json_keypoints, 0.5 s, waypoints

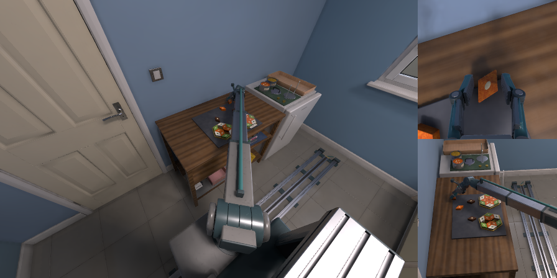R 882 -707 872, 63 -20 -75, -30 -95 0, 47. Base. Camera 20 126 1629, 55 -37 -75, -56 -83 0
{"arm": {"points": [806.8, -683.2, 962.8, 892.4, -675.1, 872.5, 872.0, -739.0, 872.4]}, "base": [0.0, 0.0, 0.000]}

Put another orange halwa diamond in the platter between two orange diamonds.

{"arm": {"points": [806.9, -683.2, 957.9, 890.4, -681.3, 867.6, 874.0, -732.8, 867.6]}, "base": [0.0, -0.1, 0.000]}
